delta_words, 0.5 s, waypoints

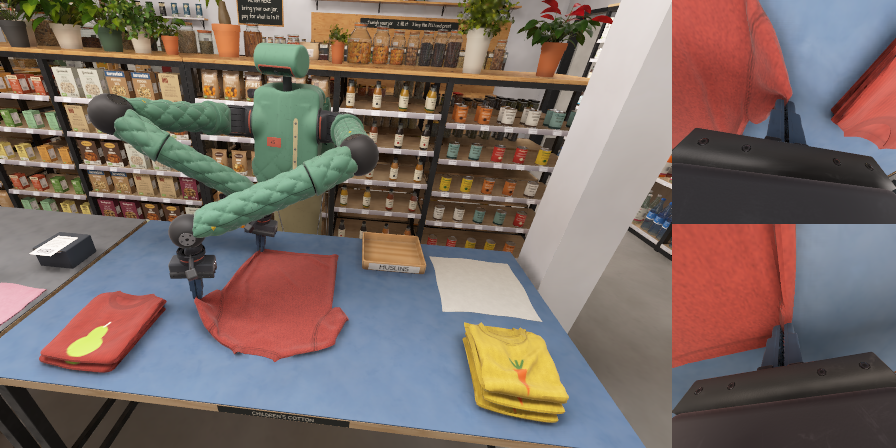R -257 687 1015, -10 100 1, -99 -10 9, 4. L -367 636 695, -4 100 0, -99 -4 -14, 2. Base. Camera 711, 2 49 87, 100 -5 0

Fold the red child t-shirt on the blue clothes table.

R right 16 up 13 near 1 tipaway 1 tipleft 8 open 2 L right 54 up 47 near 14 cw 9 tipleft 8 close 2 B500500500
